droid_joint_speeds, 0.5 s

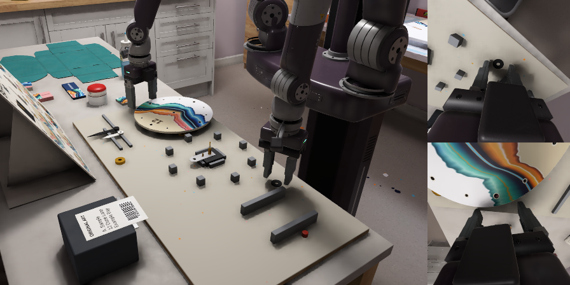R joints 28 35 25 96 1 23 -136, 403 -373 36, 1 0 -100, 96 30 1, 80. L joints -3 9 51 112 -1 8 -152, 314 177 40, 0 0 -100, -42 91 0, 41. Torso joints 715. Base. Camera 863 685 562, -50 -70 -51, -83 56 3

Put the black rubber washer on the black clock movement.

[0.00, 0.00, 0.00, 0.00, 0.00, 0.00, 0.00, 0.15, 0.00, 0.06, 0.03, -0.04, 0.00, -0.05, 0.01, 0.56, 0.000, 0.000, 0.000, 0.000]
